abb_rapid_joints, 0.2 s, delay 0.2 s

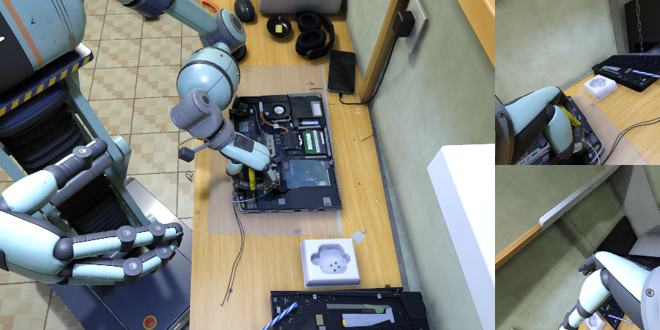R joints 63 36 -30 127 -118 72 -74, 506 -38 492, 7 94 -32, 99 -10 -8, 96, tips 15 -12 123, 21 106 124, 4 106 125, -13 107 122. L joints 12 44 -40 136 -3 -97 87, 436 228 73, 20 -8 -98, -81 -57 -12, 3, tips 18 -33 107, 19 -56 108, 6 -45 62, -11 -44 56. Torso joints 489. Camera 707 -103 814, -36 41 -84, 74 67 1
T_ROB_R: MoveAbsJ [62.8,36.1,-29.7,126.5,-118.2,71.7,-74.1], vmax, fine, tool0;
T_ROB_R: g_MoveTo 96.0;
T_ROB_R: Set_thumb [14.9,-12.0,123.1];
T_ROB_R: Set_index [21.1,105.6,124.2];
T_ROB_R: Set_middle [3.9,106.3,125.3];
T_ROB_R: Set_ring [-12.5,106.7,121.6];
T_ROB_L: MoveAbsJ [11.8,43.6,-40.4,135.7,-2.9,-97.3,87.1], vmax, fine, tool0;
T_ROB_L: g_MoveTo 2.5;
T_ROB_L: Set_thumb [18.5,-32.8,106.8];
T_ROB_L: Set_index [18.7,-55.9,107.9];
T_ROB_L: Set_middle [6.4,-44.8,62.5];
T_ROB_L: Set_ring [-10.8,-43.6,55.9];
Set_torso [488.6];

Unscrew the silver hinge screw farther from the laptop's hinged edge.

T_ROB_R: MoveAbsJ [62.7,36.1,-29.6,126.5,-118.1,71.6,-74.1], vmax, fine, tool0;
T_ROB_L: MoveAbsJ [11.9,43.5,-40.6,135.5,-3.2,-97.3,87.1], vmax, fine, tool0;
T_ROB_L: g_MoveTo 9.0;
T_ROB_L: Set_thumb [18.5,-27.5,107.2];
T_ROB_L: Set_index [18.7,-59.0,107.9];
T_ROB_L: Set_middle [6.4,-44.8,62.7];
T_ROB_L: Set_ring [-10.8,-43.5,56.0];
